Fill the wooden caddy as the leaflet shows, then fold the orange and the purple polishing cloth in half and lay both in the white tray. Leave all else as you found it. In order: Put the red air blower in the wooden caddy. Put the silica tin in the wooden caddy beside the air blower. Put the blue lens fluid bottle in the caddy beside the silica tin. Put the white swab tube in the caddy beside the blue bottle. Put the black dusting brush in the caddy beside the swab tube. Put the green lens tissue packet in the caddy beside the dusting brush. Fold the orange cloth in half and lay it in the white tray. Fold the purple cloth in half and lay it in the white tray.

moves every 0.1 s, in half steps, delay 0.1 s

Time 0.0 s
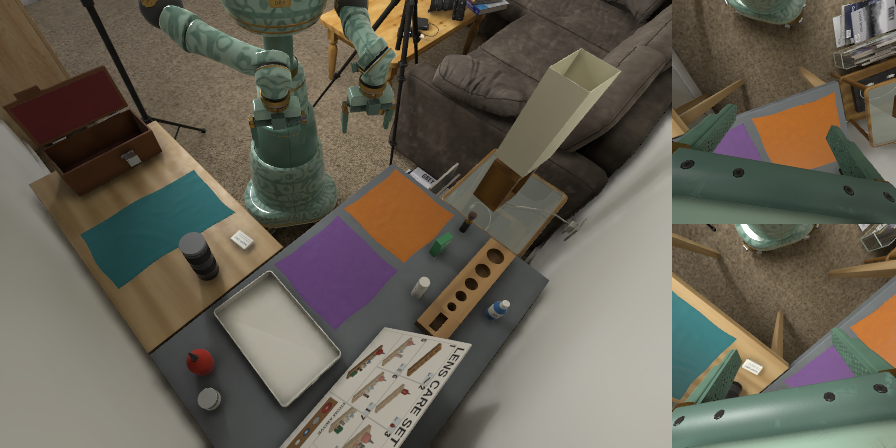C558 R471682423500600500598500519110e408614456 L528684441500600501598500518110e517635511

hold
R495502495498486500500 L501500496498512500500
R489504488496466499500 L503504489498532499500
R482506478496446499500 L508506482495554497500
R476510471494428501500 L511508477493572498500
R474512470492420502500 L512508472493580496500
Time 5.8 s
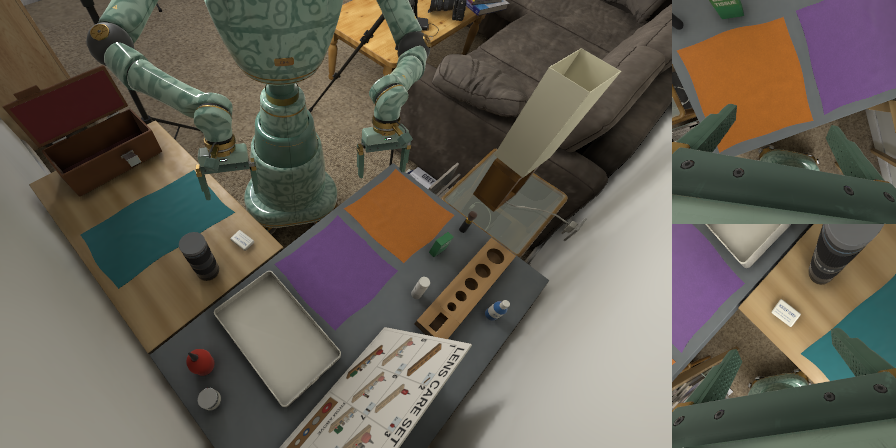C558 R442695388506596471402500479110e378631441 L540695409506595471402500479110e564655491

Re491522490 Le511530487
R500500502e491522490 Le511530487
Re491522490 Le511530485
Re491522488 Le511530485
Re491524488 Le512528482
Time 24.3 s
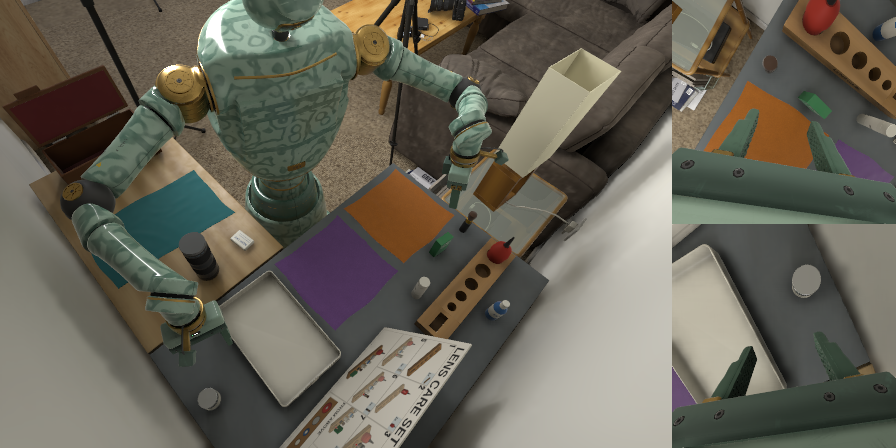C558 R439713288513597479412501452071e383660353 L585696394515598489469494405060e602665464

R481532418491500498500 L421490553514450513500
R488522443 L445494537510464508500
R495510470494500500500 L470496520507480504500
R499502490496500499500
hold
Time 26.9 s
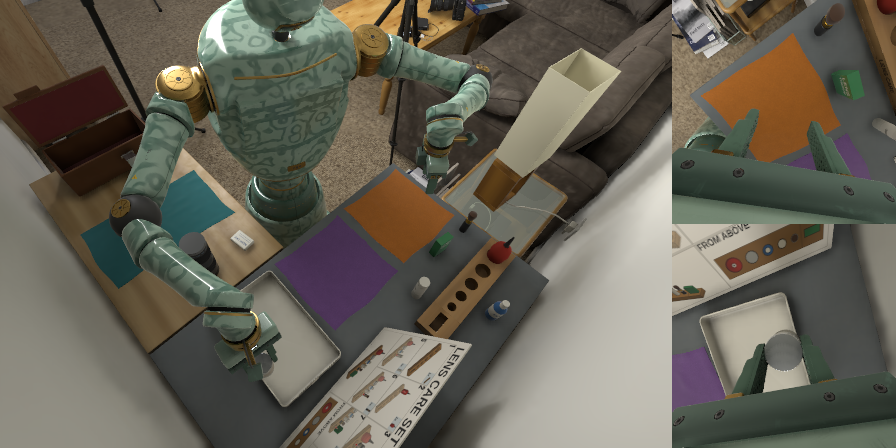C558 R474703286518596477423500437040e408657345 L572695402511599500497500400060e604657462

R584452538500486498500
R558468526500490498500
R528484513
hold
hold
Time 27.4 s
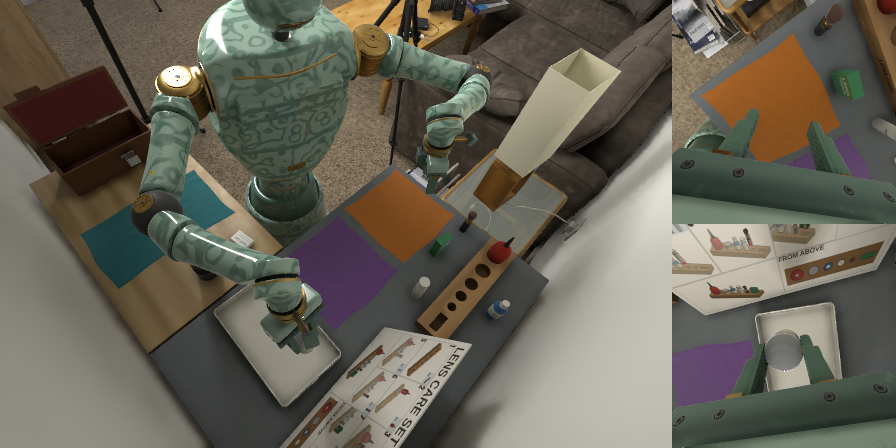C558 R493693295521595479430499429040e420652344 L572695402511599500497500400060e604657462

hold
B500500503
B502500511
B504500522
B505500534
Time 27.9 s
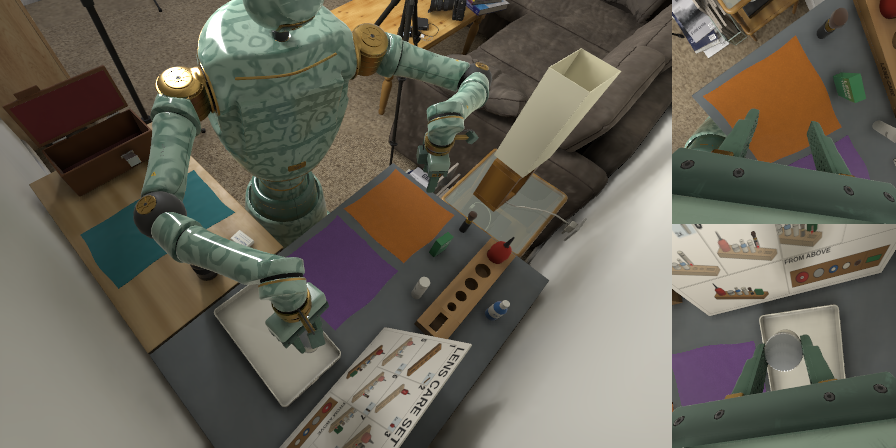C558 R496693295522595479431500427040e422652343 L573695404511599500499500400060e604657464

B506500546
B508500556
B510500564
R500498500 B511500571
B511501575
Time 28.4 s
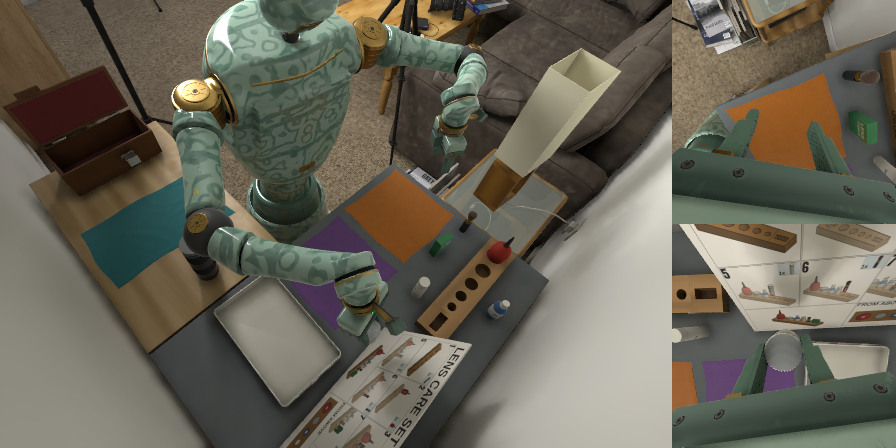C558 R531693301525595484447500415040e446652334 L586695423510599502518500402060e604657485

B511501577
R499496502500500500500 B511500579
B512500578
B511500574
B511501571
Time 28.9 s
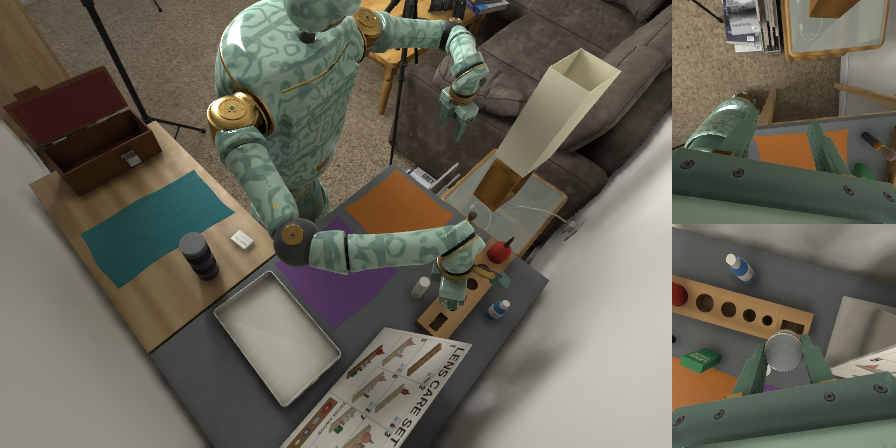C558 R583693325529596493476500403040e496652330 L597695458509599505548500412060e594657526

R499498502 B509501564
B508500555
B506500545
B505500534
B504500523
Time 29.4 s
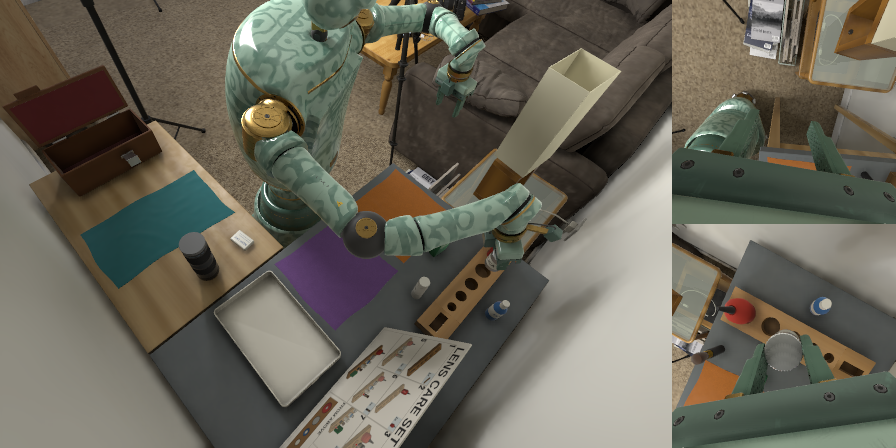C558 R609693346530596498494500400040e520652335 L598695479508599507563500422060e584657544

B502500511
hold
hold
hold
hold
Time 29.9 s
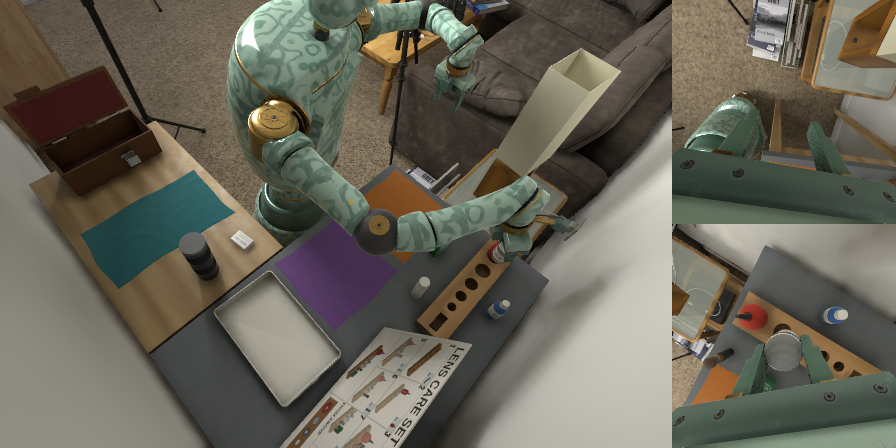C558 R612693350530595499496500400040e526652336 L598695482508599507565500424060e581657548

R500526502
R501556504
R503588505500498500500
R506600507
R503588505
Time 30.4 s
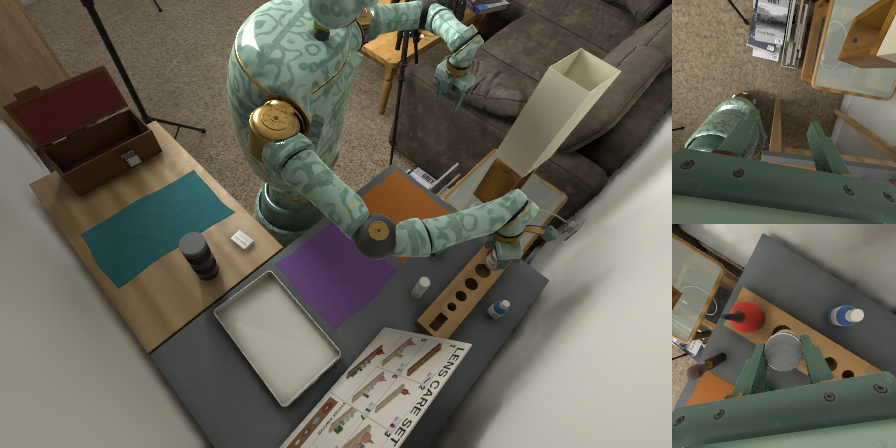C558 R613707350529596499497500400040e526658337 L598695482508599507565500424060e581657548

R500560502
R498530500
hold
hold
hold
hold
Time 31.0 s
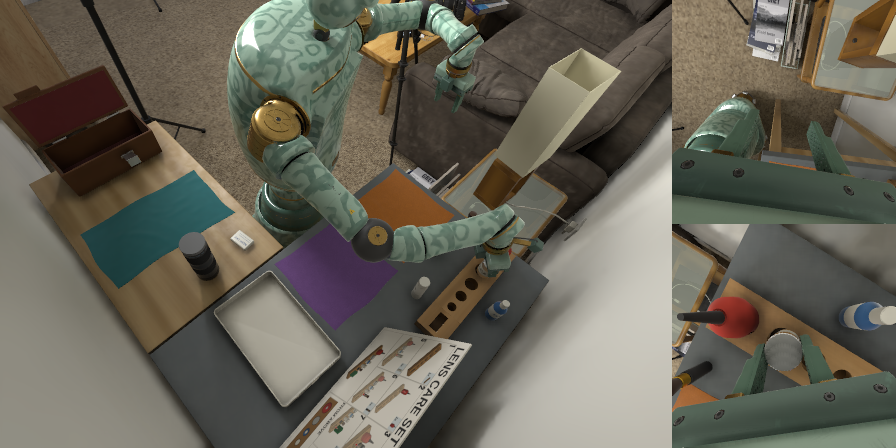C558 R613718351530595499497500400040e526665339 L598695482508599507565500424060e581657548

hold
R498496500
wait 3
R502500508
R504502516
R503504512
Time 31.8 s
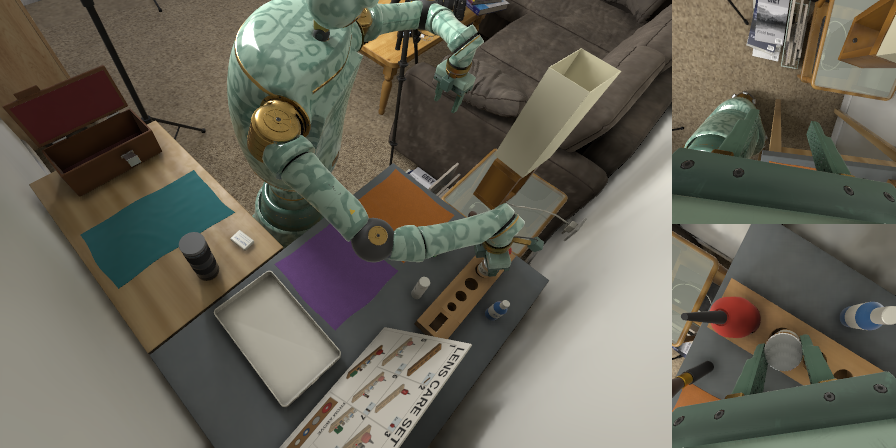C558 R614718352530595499497500400040e526665339 L598695482508599507565500424060e581657548

R501506504
R500510500
R498512500
R498514500
R498512500
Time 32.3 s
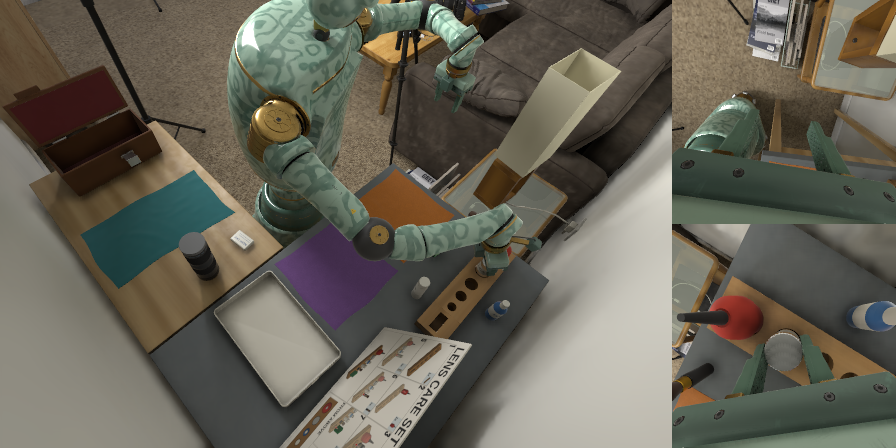C558 R614721353530595499497500400040e526666341 L598695482508599507565500424060e581657548

R500508500
hold
hold
hold
R498510500
R500522500
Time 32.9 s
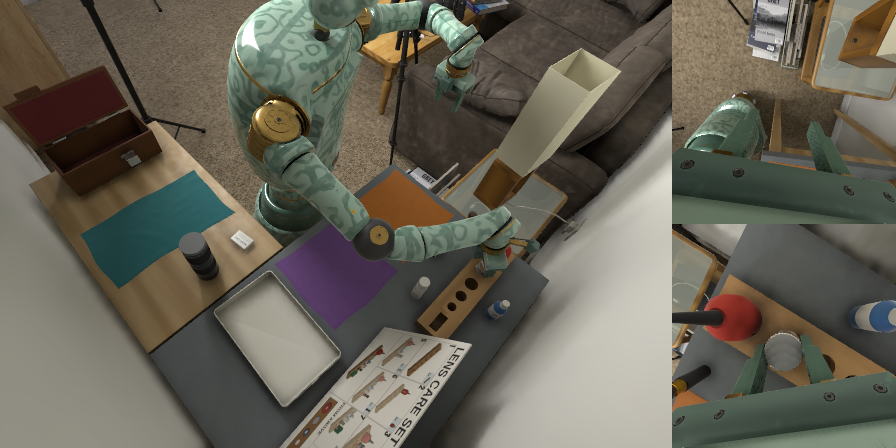C558 R614722353530595499497500400040e526667341 L598695482508599507565500424060e581657548

R500520502
R499508502500500500510
R498500500
hold
hold
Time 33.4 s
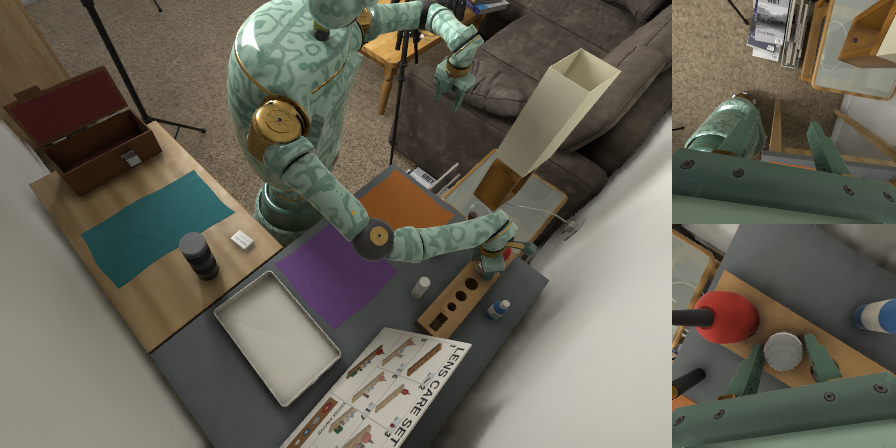C558 R614726353530596499497500400050e526669342 L598695482508599507565500424060e581657548

R498494500
R487472497500502498500
R472448488499504496500
R454440458498512492500
R448444427497522488500e432472437
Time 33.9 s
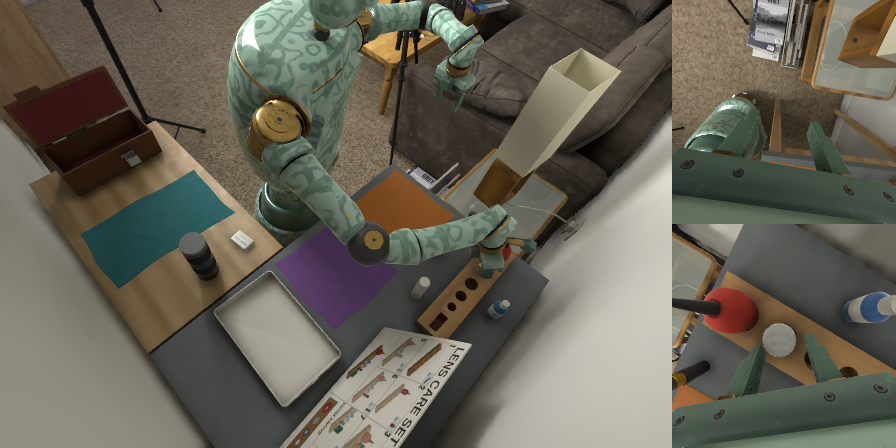C558 R610719351532595498495500400050e523667338 L598695482508599507565500424060e581657548

R480452398498526486500
R519460388498524486497
R536474406499518490497
R531482436498512492497
R518490466499508494497
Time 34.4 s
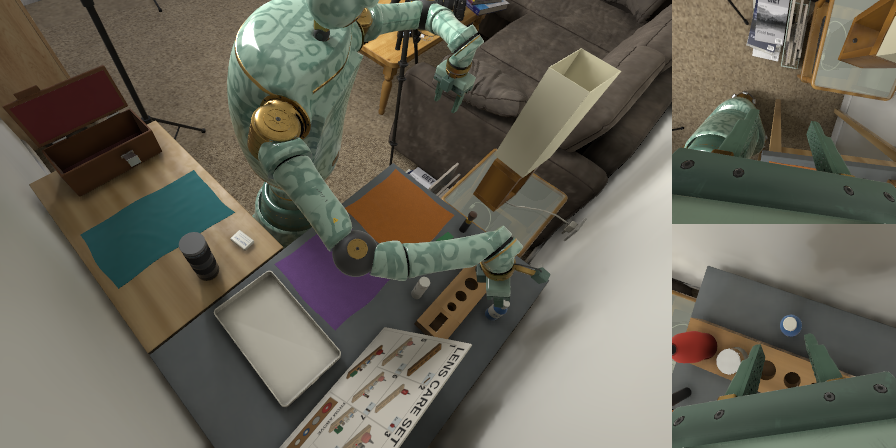C558 R611709327541591490476500403050e516662330 L598695482508599507565500424060e581657548

R505496488500504498497
R500500500500500500497
hold
hold
hold
R508520500498500499487
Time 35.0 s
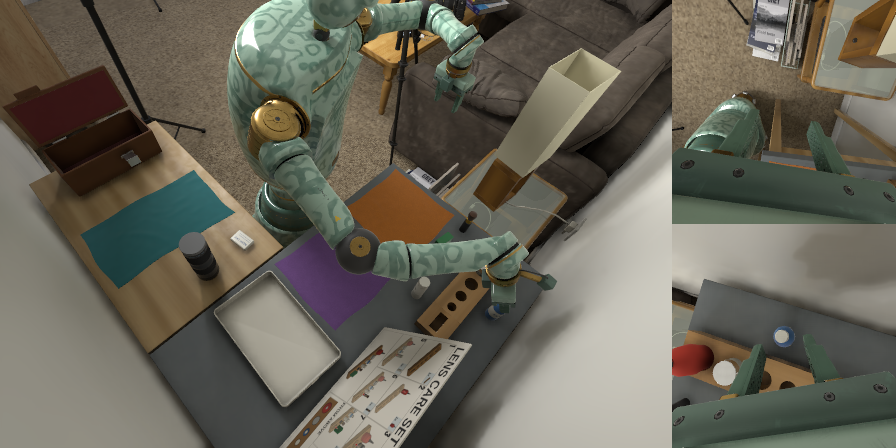C558 R612708324542590489474500404047e517661331 L598695482508599507565500424060e581657548

R519540501
R520546499500500500500
R518536497
R510522498
R504508499
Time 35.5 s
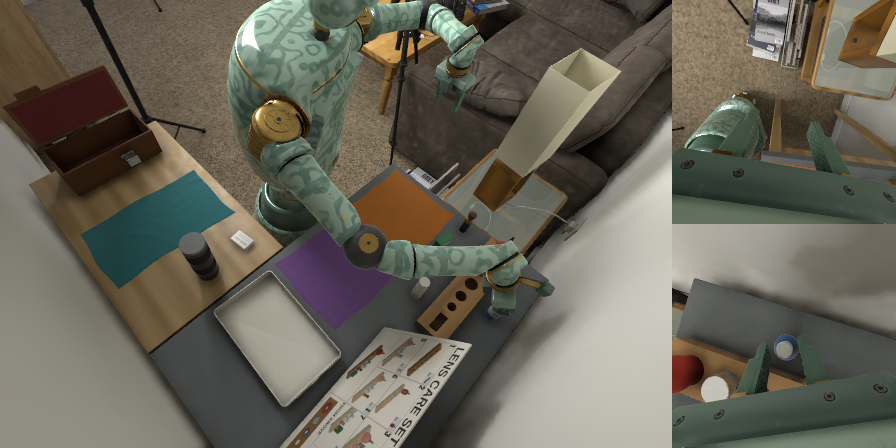C558 R617718324542590488474500404034e522665336 L598695482508599507565500424060e581657548

hold
hold
R498498500500500500480
hold
hold
R500502500
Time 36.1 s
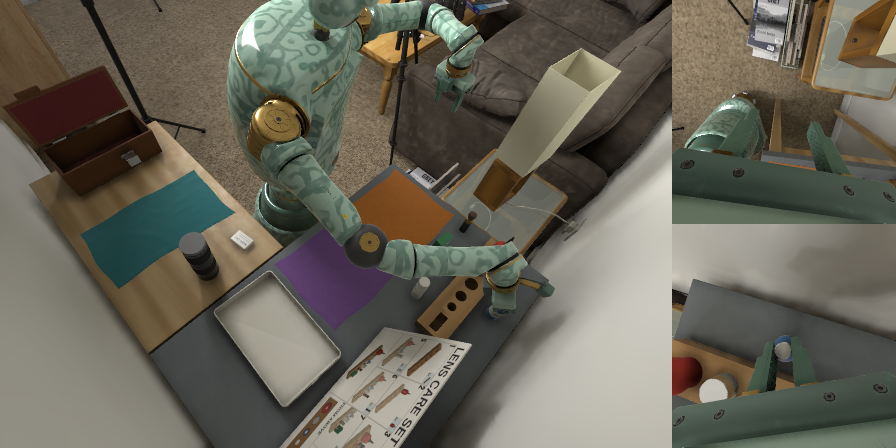C558 R617718324542590488474500404018e522665336 L598695482508599507565500424060e581657548

R500498500
R497480505
R493458512
R476444535
R460446560
R451456574
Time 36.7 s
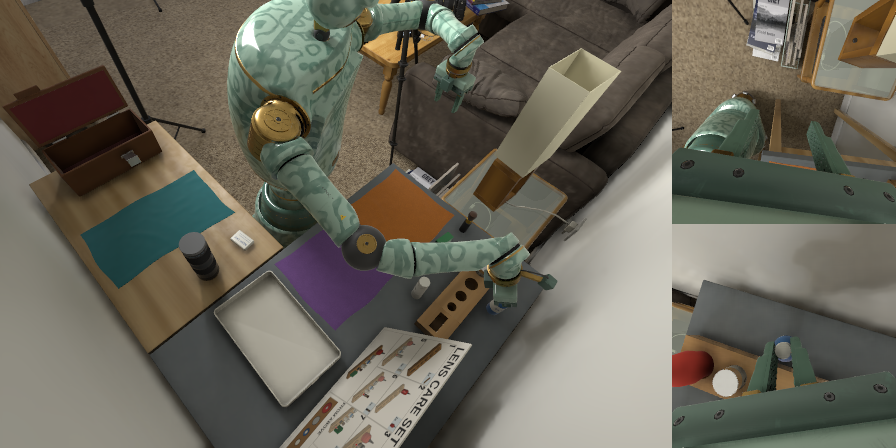C558 R615711327542590488474500404017e519663333 L598695482508599507565500424060e581657548

R449470577e469484475
R461496557
R477516533
R491518513
hold
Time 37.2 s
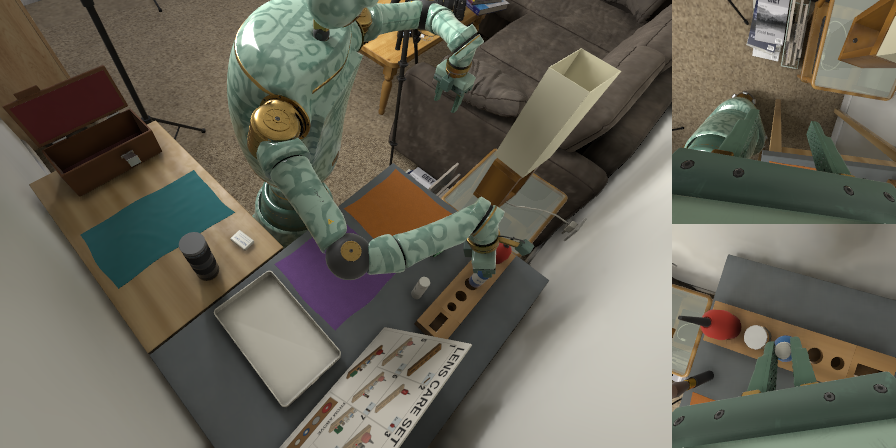C558 R604706343542590488474500404017e512661327 L598695482508599507565500424060e581657548

hold
hold
R500502500
R500508498
R500510498
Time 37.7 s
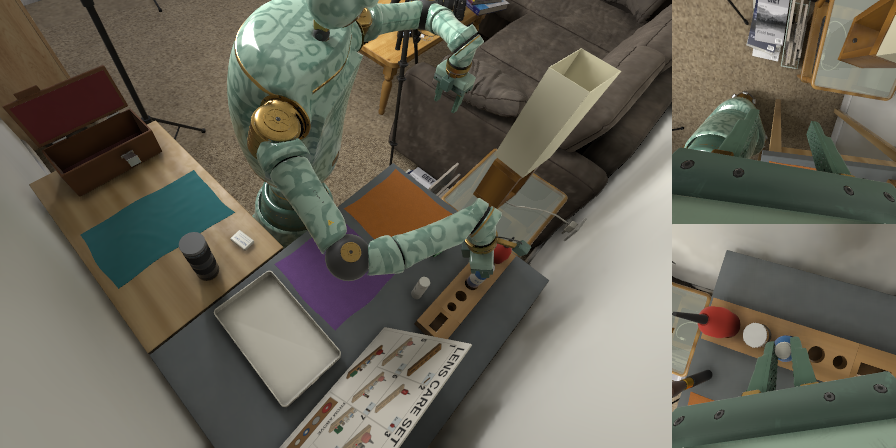C558 R604708343542590488474500404017e512662328 L598695482508599507565500424060e581657548

R498512499
R498514500
R498514500
R500508500
hold
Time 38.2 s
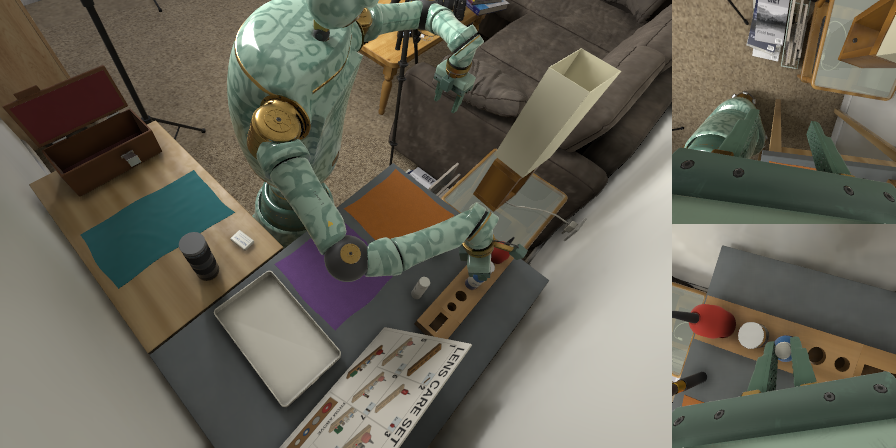C558 R604711342542590488474500404017e512663328 L598695482508599507565500424060e581657548

R499498502
hold
R498500500
R500512500
R500522500
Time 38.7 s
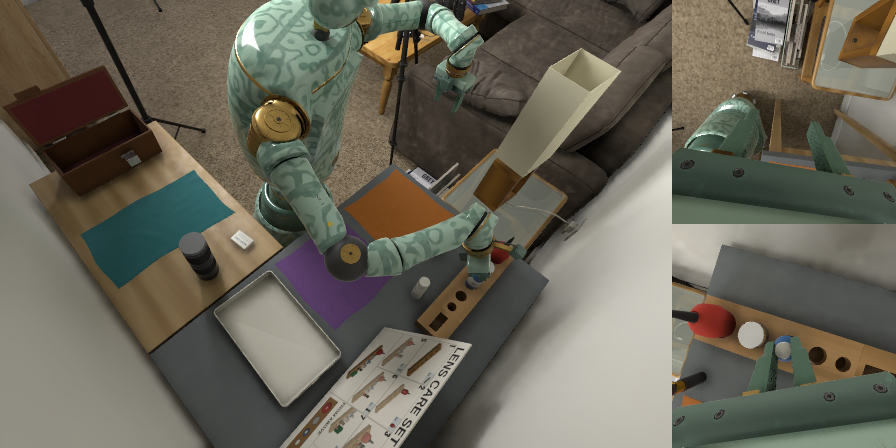C558 R604712343542590488474500404017e512664328 L598695482508599507565500424060e581657548

R498518500
R498508500500500500510
hold
hold
R500500500
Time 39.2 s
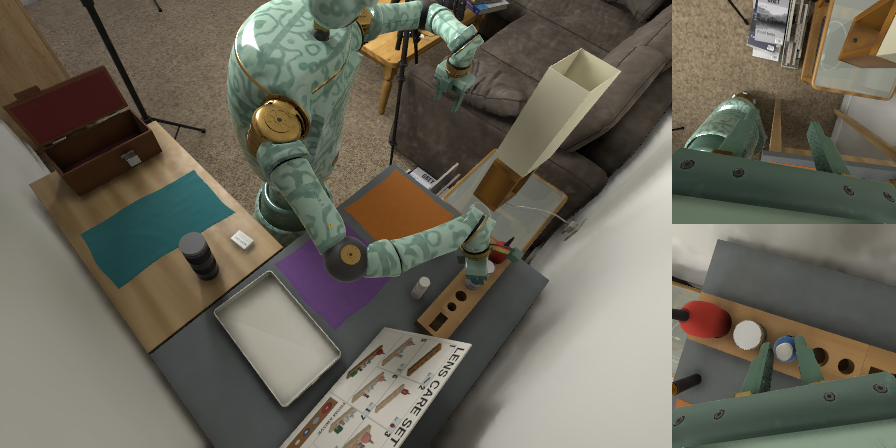C558 R604715343542590488474500403027e512665328 L598695482508599507565500424060e581657548

R496496501
R482476503500502502500
R459456502501502506500
R422460493505500521500
R387474485511500536531
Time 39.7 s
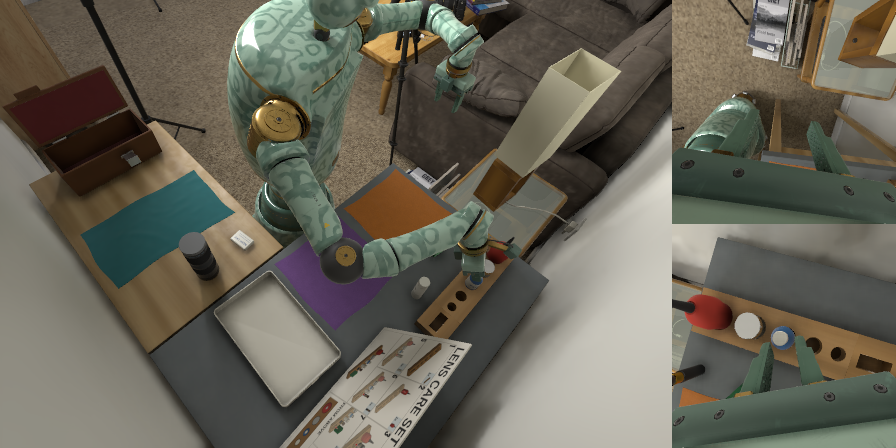C558 R595709342536593490473500404027e507661325 L598695482508599507565500424060e581657548

R367490480514500546500
R367500478514500548500
R397512483512500538500
R433522488509500527500
R466518494
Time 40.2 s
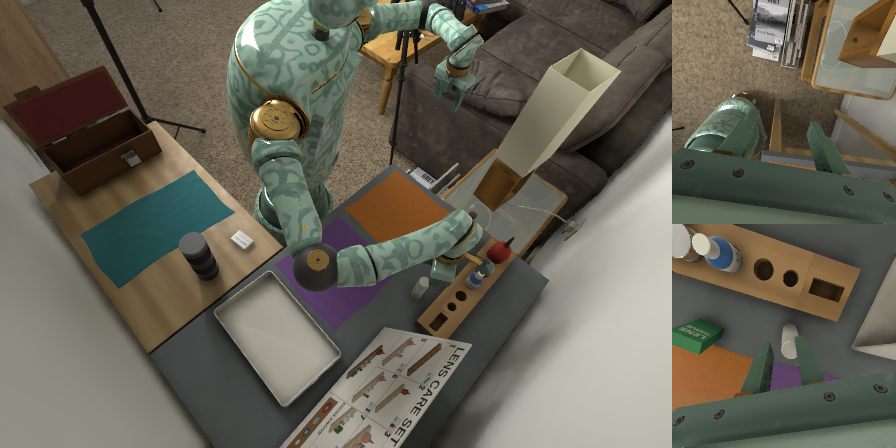C558 R567710337503600499473500404044e496656319 L598695482508599507565500424060e581657548

hold
R496498501500500502500
hold
R500500500
hold
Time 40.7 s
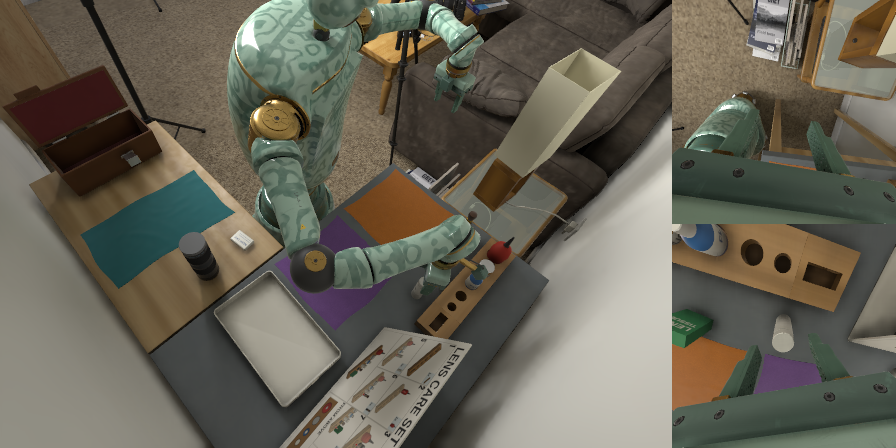C558 R566711337500600500473500404058e496656319 L598695482508599507565500424060e581657548

hold
hold
R499528502500500500486
R499556504
R499560504
R499548502
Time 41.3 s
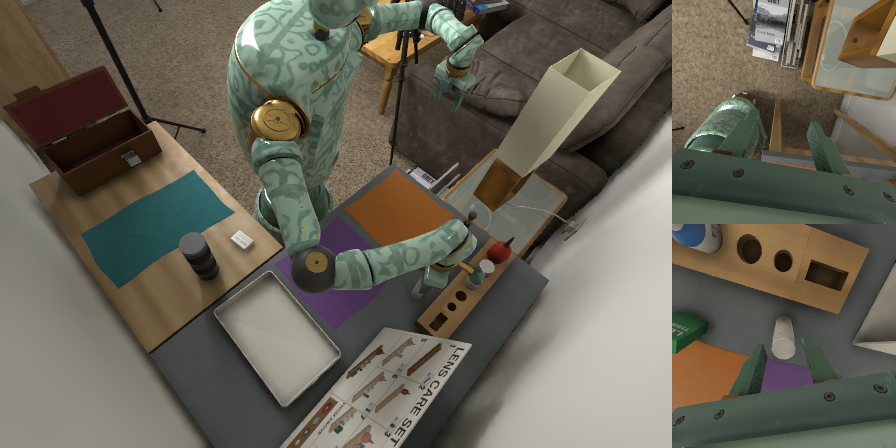C558 R566717338500600500473500404044e496659319 L598695482508599507565500424060e581657548

R498528500
R498512500498498500480
hold
R500496500
R504472499500498500500
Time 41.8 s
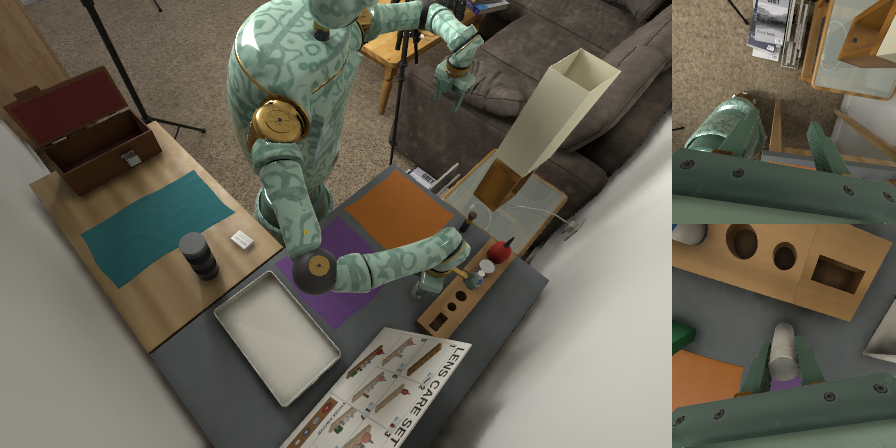C558 R566724338500600499474499403027e496662320 L598695482508599507565500424060e581657548

R516446498502492500500
R550436493500474500500
R584442489500456500500e575478528
R608458487500442500500e596486546
R610478486500440498500e599496557
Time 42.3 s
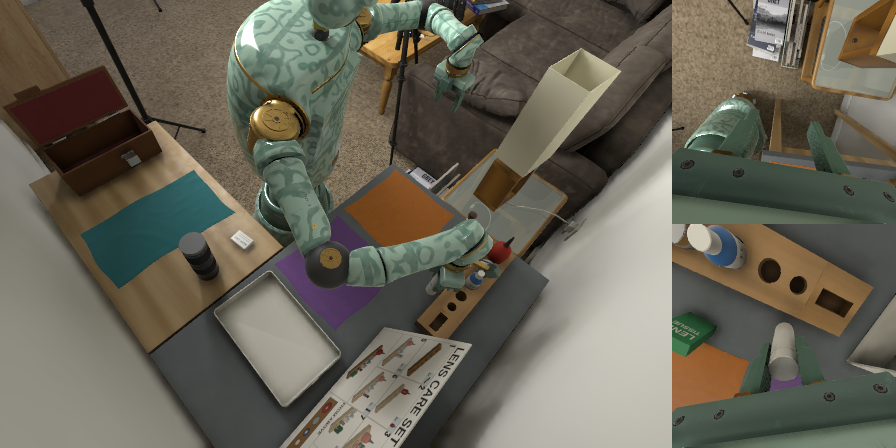C558 R576712336499600500492500400028e505658323 L598695482508599507565500424060e581657548

R582506489498456499500
R548524494498474499500
R519522495
R503510497500496498500
R498500500
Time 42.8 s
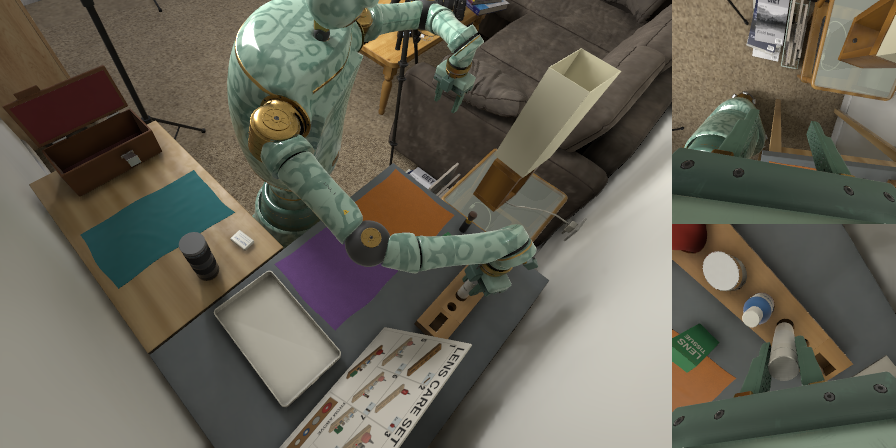C558 R594713334499600500525500403028e522659334 L598695482508599507565500424060e581657548

hold
hold
R500504498
R500506498
R498510499
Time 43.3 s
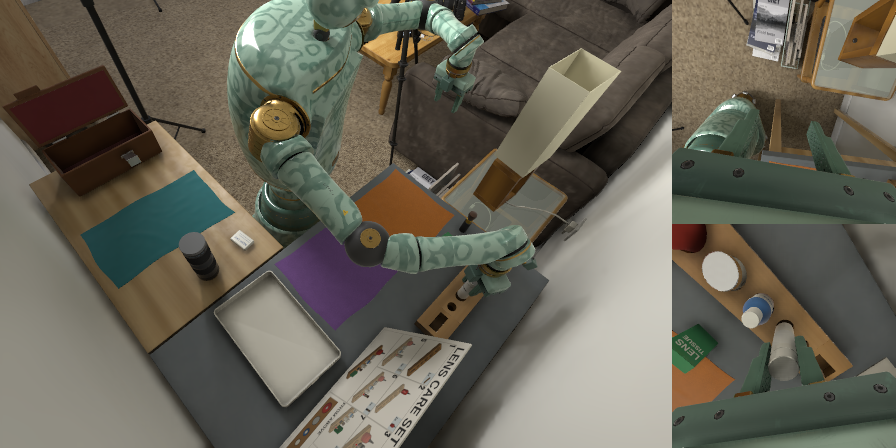C558 R594714334500600500526500403028e522659334 L598695482508599507565500424060e581657548

R498512500
R498514500
R500514500
R500510500
hold
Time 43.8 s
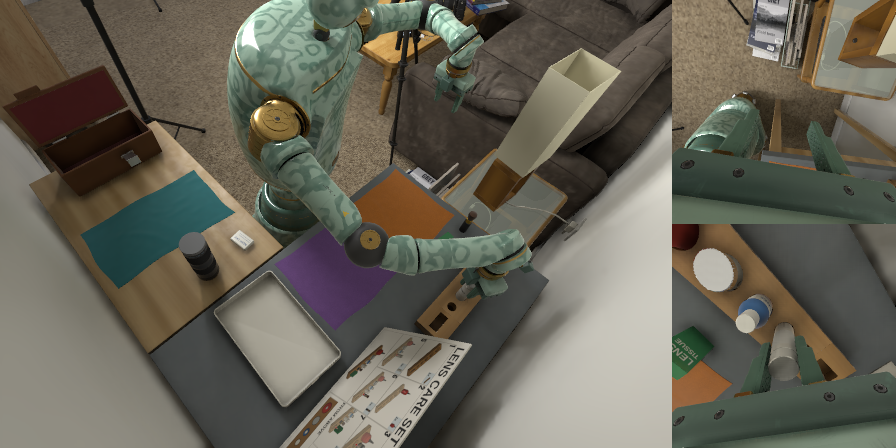C558 R594718334500600500526500403028e522661335 L598695482508599507565500424060e581657548

hold
hold
R500510500
R500522500
R500520502
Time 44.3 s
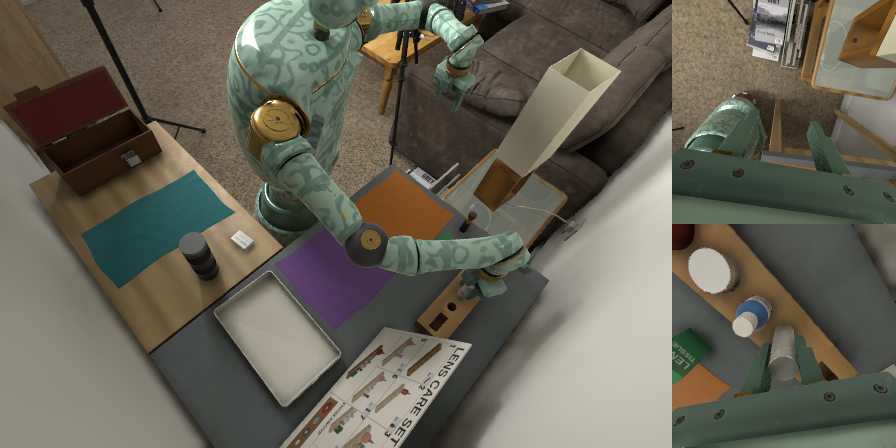C558 R594719334500600500526500403028e522662335 L598695482508599507565500424060e581657548

R498508500500500500510
R498500500
hold
hold
R500494500
R500472500
